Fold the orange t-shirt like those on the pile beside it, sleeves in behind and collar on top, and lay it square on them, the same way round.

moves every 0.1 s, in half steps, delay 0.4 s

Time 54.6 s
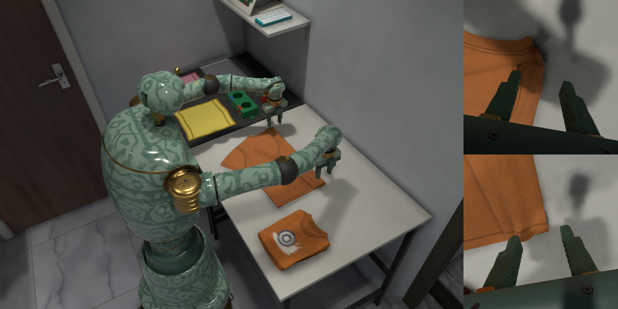C544 R572785501500600500590500544045e525716447 L530784587500600500590500544046e458719581

R491492496 L489488492
R483484493 L479478484
R477478489 L471472477
R471478487 L466468472
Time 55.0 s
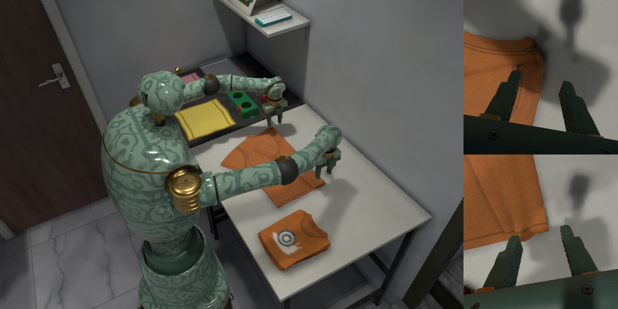C544 R572785501500600500590500544045e525716447 L530784587500600500590500544046e459720581

R468476485 L461468470
R464476482 L456468466
R460478482 L452470461
R457480481 L448474459
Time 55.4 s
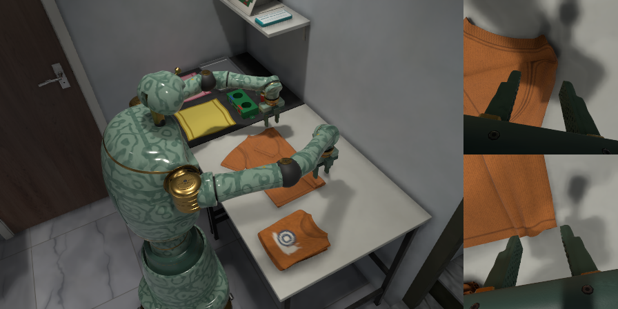C544 R568782499500600500590500544045e526713442 L525780583500600500590500544046e454717587

R454484478500500500500 L444480454
R451486478 L440486452
R450492476 L437492449
R447496475 L434498448
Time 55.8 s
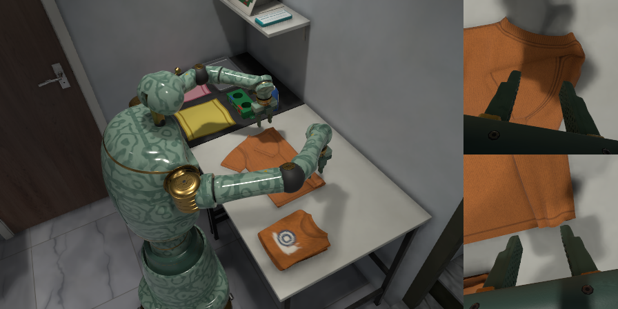C544 R561777495500600500590500544045e528709433 L516774575500600500590500544046e447713594

R445502476 L433504446e477500516
R447504475 L435510445
R447508475 L436514447
R450512476 L438516451
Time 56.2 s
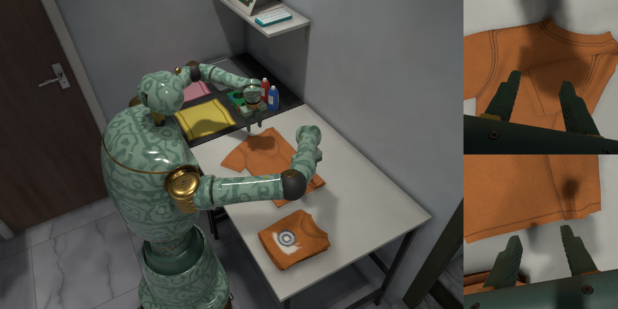C544 R551775490501600500590499544045e528706423 L503771565500600500590500544046e441712599

R451516478 L440518452
R454516478 L445520456
R459516480 L446522460
R462516481 L450522462
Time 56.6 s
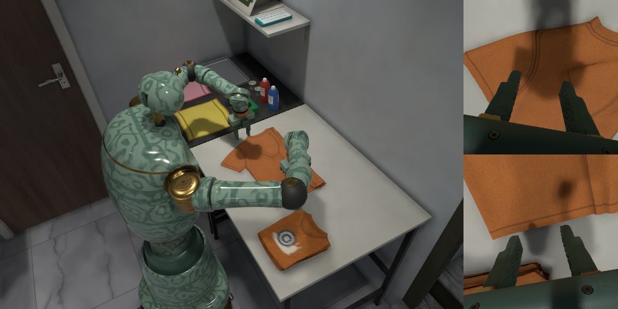C544 R539776485501600500590499544045e527706415 L489774554500600500590500544046e436713602

R465518484 L455520464
R468518485 L459518467
R473514487 L464516473
R479510488 L471514478
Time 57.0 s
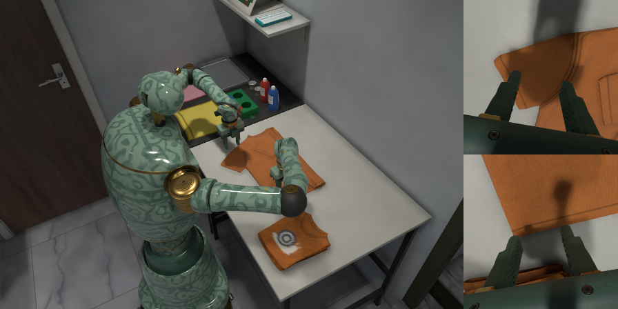C544 R530780481501600500590499544045e526708410 L478778544500600500590500544046e435717602

R486506494 L482510487
hold
L499498498499500498500
hold
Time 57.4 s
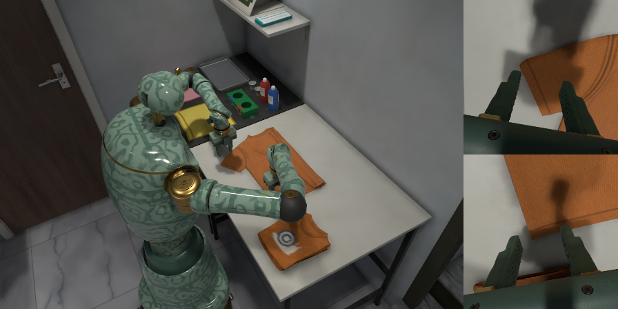C544 R524783477500600500590500544045e525710407 L470782538500600500590500544046e436721602

hold
R502510499500500500497 L500512500500500500497
R504522498500500500491 L502524499500500500495
R505532497 L504532496
